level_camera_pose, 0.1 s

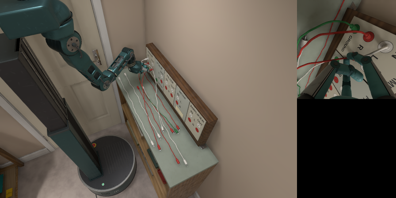R -29 883 1005, 69 64 32, 58 -77 27, 16, tips 0 30 106, 8 5 153, -8 5 153. Base. Camera 1864, -2 77 64, 100 2 0
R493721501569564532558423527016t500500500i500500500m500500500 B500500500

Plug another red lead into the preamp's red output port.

R494721501570564532558423527001t500500501i490494492m511494492
